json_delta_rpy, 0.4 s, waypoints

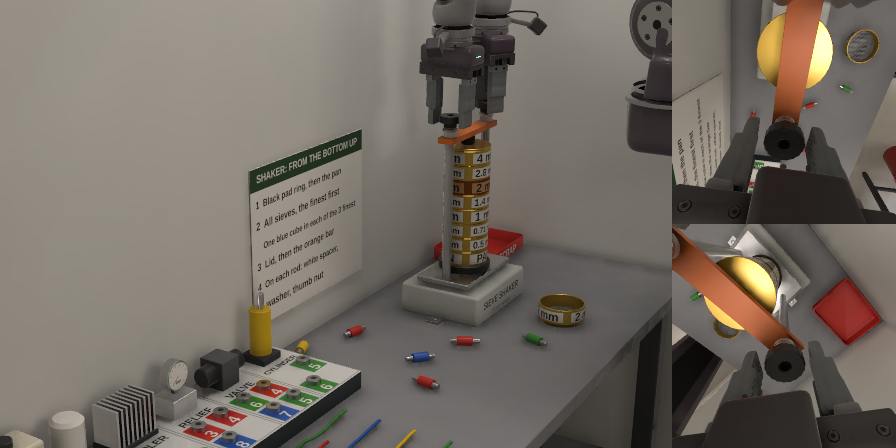R 453 -57 355, 0 0 -100, 81 -58 0, 47. L 457 80 354, 1 0 -100, -100 6 -1, 47. Base. Camera -358 1722 776, 51 -80 -32, -85 -53 -1

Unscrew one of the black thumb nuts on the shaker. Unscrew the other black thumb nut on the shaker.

{"right": {"position": {"x": 0.0, "y": 0.1, "z": 0.1}, "rotation": {"roll": 0.3, "pitch": -0.2, "yaw": -52.6}}, "left": {"position": {"x": -0.1, "y": 0.3, "z": 0.2}, "rotation": {"roll": 0.4, "pitch": 0.0, "yaw": -52.6}}, "base": {"forward": -0.1, "left": 0.1, "turn_left": 0.0}}
